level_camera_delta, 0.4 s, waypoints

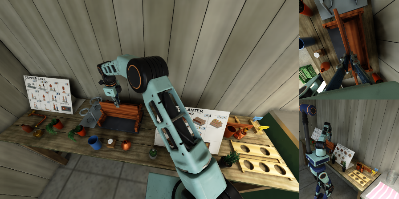R -225 562 516, 1 100 2, 16 -2 99, 8. Base. Camera 759, 0 71 71, 100 0 0

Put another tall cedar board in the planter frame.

R500554500500500500492 B500500500
